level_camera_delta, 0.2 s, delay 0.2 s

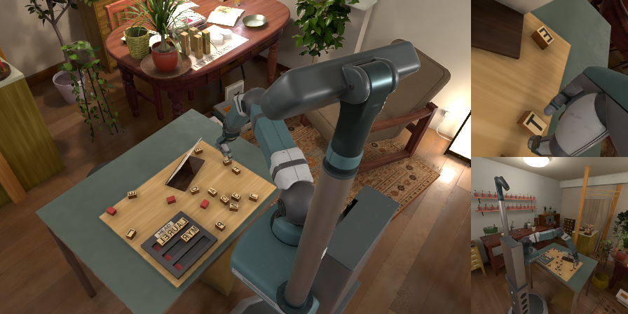R -6 1190 1155, 24 95 -19, -50 29 82, 20, tips 15 22 124, 15 71 126, 6 43 74. Base. Camera 1247, 2 72 70, 100 -3 0

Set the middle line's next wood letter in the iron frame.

R499523500500500500490t500506500i500491499m500500500 B500500500
